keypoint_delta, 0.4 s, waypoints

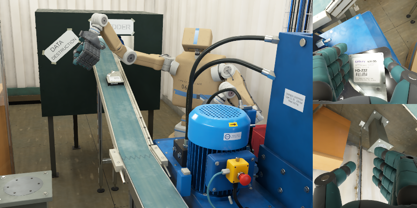R -411 344 1880, -35 84 -41, 74 -2 -67, 45, tips 0 -38 181, 43 33 184, 14 33 184, -14 33 184, -43 33 184. L 242 663 1724, -56 82 -8, 11 17 98, 92, tips 0 63 180, 43 -54 184, 14 -54 184, -14 -54 184, -43 -54 184. Camera 742, 1 29 96, 100 -3 0

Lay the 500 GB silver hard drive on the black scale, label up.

R498499500506502498500502504t500500500i500500500m500500500r500500500l500500500 L501510500498496485502501514t500482500i500507499m500507499r500507499l500508499
